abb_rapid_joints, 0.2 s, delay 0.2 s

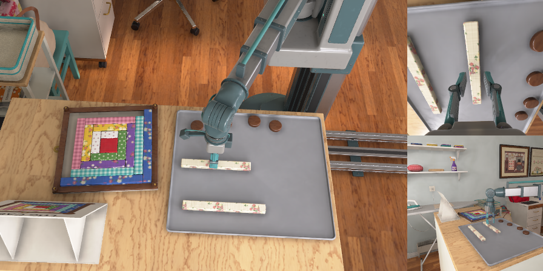R joints -65 89 97 98 0 -89 67, 330 593 52, 0 0 -100, -3 -100 0, 37. Torso joints 660. Camera 373 1256 1220, -1 -54 -84, -100 -3 3
MoveAbsJ [-64.7,89.1,97.4,97.6,-0.2,-89.0,66.7], vmax, fine, tool0;
g_MoveTo 36.7;
Set_torso [659.8];

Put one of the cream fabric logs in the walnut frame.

MoveAbsJ [-65.5,89.1,96.4,96.7,-0.1,-89.1,65.9], vmax, fine, tool0;
